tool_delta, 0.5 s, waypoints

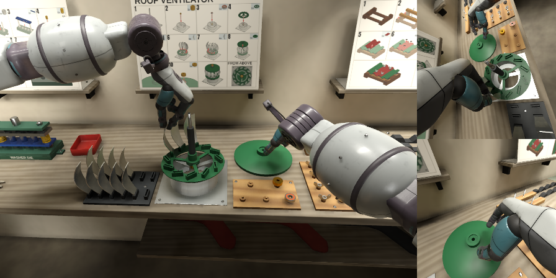R 206 505 724, -35 84 41, 75 0 66, 38, tips 21 18 153, 21 98 154, 8 54 93. L -131 394 691, -38 93 -2, -88 -36 -32, 0, tips 22 -48 153, 25 -64 155, 9 -56 78. Base. Camera 574, -2 55 84, 100 3 0

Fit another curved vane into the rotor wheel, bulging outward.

R500500500500500500501t501501500i500499500m500501499 L486478496503487533500t502490497i502510497m500500500 B500500500
